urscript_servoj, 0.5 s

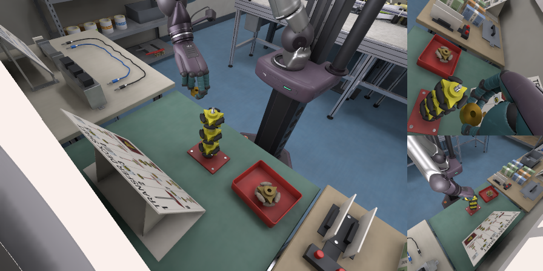R joints 45 38 49 85 10 65 -90, 542 5 284, 0 0 -100, 15 99 0, 27, tips 15 23 124, 24 65 125, 7 65 125, -10 43 56, -22 42 51. Torso joints 697. Camera 852 410 655, -44 -51 -74, -79 61 4
servoj([0.7924, 0.6576, 0.8531, 1.4895, 0.1820, 1.1261, -1.5648])
rq_move(184)
set_thumb([0.015, 0.023, 0.124])
set_index([0.024, 0.065, 0.125])
set_middle([0.007, 0.065, 0.125])
set_ring([-0.010, 0.043, 0.056])
set_little([-0.022, 0.042, 0.051])
set_torso([0.697])

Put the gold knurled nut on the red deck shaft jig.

servoj([0.6900, 0.7741, 0.8967, 1.3431, 0.0543, 1.3903, -1.7846])
rq_move(222)
set_thumb([0.017, 0.044, 0.118])
set_index([0.023, 0.054, 0.122])
set_middle([0.006, 0.055, 0.121])
set_ring([-0.010, 0.044, 0.056])
